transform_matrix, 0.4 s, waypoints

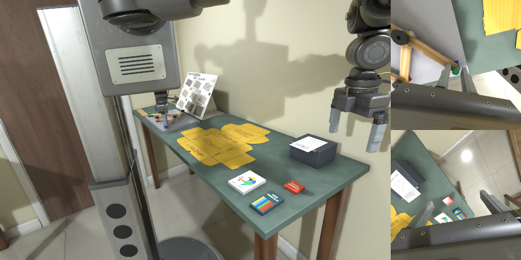R 552 -212 1000, 0 0 -100, 0 -100 0, 110. L 44 519 853, 0 0 -100, -14 -99 0, 25. Base. Camera 112 -646 1261, 8 92 -38, 99 -13 -10
right matrix: 1.000 0.000 -0.001 0.552 0.000 -1.000 0.000 -0.212 -0.001 0.000 -1.000 1.000; gripper: 0.110
left matrix: 0.991 -0.135 -0.001 0.044 -0.135 -0.991 0.001 0.519 -0.001 -0.001 -1.000 0.853; gripper: 0.025
base: 0.000 0.000 0.000

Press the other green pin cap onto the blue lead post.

right matrix: 1.000 0.000 0.000 0.553 0.000 -1.000 0.000 -0.212 0.000 0.000 -1.000 1.000
left matrix: 0.991 -0.135 -0.006 0.043 -0.135 -0.991 -0.008 0.517 -0.005 0.009 -1.000 0.867
